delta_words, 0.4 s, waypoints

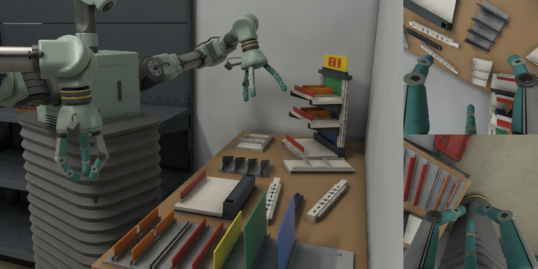R -247 302 829, 4 100 -1, -94 4 35, 22, tips 0 -20 146, 16 9 147, -16 9 147. L 204 225 1418, 22 94 -27, -54 35 77, 142, tips 0 82 147, 71 -41 147, -71 -41 147. Base. Camera 1260, 0 25 97, 100 0 0

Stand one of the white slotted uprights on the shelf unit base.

R right 1 open 1t500500500i500500500m499500500 L right 79 down 65 near 26 tipnear 8 ccw 11 tipleft 11
